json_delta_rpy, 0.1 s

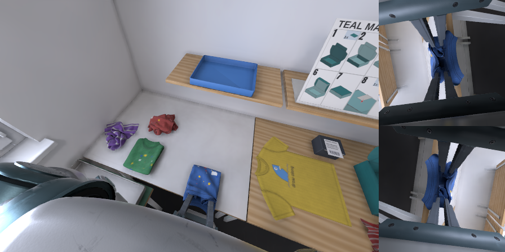R 258 -42 816, 92 11 -37, 37 0 93, 14. L 259 65 817, 92 -13 -37, -37 1 -93, 15. Base. Head 18 52. Camera 123 23 1594, 58 19 -79, 31 -95 0

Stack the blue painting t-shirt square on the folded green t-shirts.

{"right": {"position": {"x": -5.5, "y": -0.4, "z": -0.5}, "rotation": {"roll": 0.3, "pitch": -0.5, "yaw": -0.1}, "grip": 0.13}, "left": {"position": {"x": -5.2, "y": 0.3, "z": 0.5}, "rotation": {"roll": 0.0, "pitch": -0.8, "yaw": 0.0}}}
